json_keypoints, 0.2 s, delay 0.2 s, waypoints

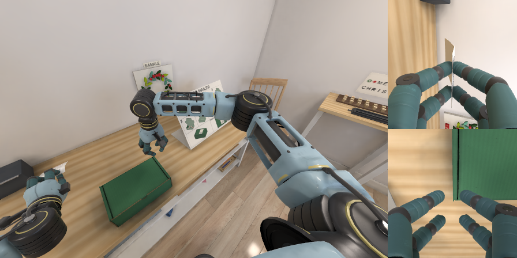R 522 -65 965, 10 2 -99, -22 98 0, 17, tips 18 -17 131, 19 17 131, -19 17 131, -19 -17 131. L 547 275 973, 93 27 -25, 24 7 97, 0, tips 19 5 130, 19 -5 130, -19 -5 131, -19 5 131. Base. Camera 129 -39 1372, 68 -36 -64, -47 -88 0
{"right": {"points": [509.8, -67.7, 1084.3, 526.2, -83.4, 965.0, 518.1, -46.9, 964.9], "thumb": [18.4, -16.9, 131.0], "index": [18.6, 16.7, 130.8], "middle": [-18.6, 16.9, 131.1], "ring": [-18.6, -17.1, 130.9]}, "left": {"points": [435.8, 242.2, 1002.8, 549.8, 275.4, 982.3, 545.0, 273.9, 963.0], "thumb": [18.6, 5.4, 129.8], "index": [18.6, -4.9, 130.1], "middle": [-18.6, -5.1, 130.7], "ring": [-18.6, 5.3, 130.8]}, "base": [0.0, 0.0, 0.000]}

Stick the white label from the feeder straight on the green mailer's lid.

{"right": {"points": [510.1, -68.3, 1084.7, 526.6, -83.8, 965.4, 518.5, -47.5, 965.4], "index": [18.6, 16.8, 130.7], "middle": [-18.6, 17.0, 131.1], "ring": [-18.6, -16.7, 130.8]}, "left": {"points": [427.4, 183.3, 996.9, 540.4, 222.3, 982.0, 536.3, 221.0, 961.8], "thumb": [18.6, -11.6, 119.8], "index": [18.6, 20.8, 112.3], "middle": [-18.6, 22.9, 111.7], "ring": [-18.6, -24.7, 109.9]}, "base": [0.2, 0.4, -0.001]}
